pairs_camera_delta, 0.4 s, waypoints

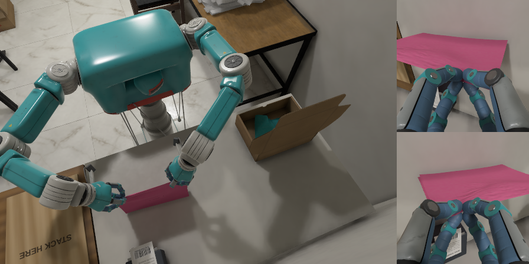R -249 213 765, 43 31 85, 83 23 -51, 5, tips 0 -10 123, 8 0 121, 0 8 122, -9 0 122. L -78 161 789, -36 57 74, 38 -63 67, 4, tips 0 8 122, 9 0 122, 0 -9 123, -10 0 122. Base. Camera 944, -3 -48 -88

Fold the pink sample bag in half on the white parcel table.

R: position x=+84 y=-4 z=-16 rotation rx=-0.3 ry=-0.8 rz=-1.4 grip=+1 thumb thumb_x=+0 thumb_y=+1 thumb_z=+0 index index_x=+0 index_y=+0 index_z=+0 middle middle_x=+0 middle_y=+1 middle_z=+1 ring ring_x=+0 ring_y=+0 ring_z=+1 | L: position x=+82 y=-6 z=-15 rotation rx=+0.6 ry=-0.5 rz=-1.7 grip=-4 thumb thumb_x=+0 thumb_y=-2 thumb_z=-1 index index_x=-3 index_y=+0 index_z=-1 middle middle_x=+0 middle_y=+4 middle_z=-2 ring ring_x=+4 ring_y=+0 ring_z=-1 | base forward=+0 left=+0 turn_left=+0.0
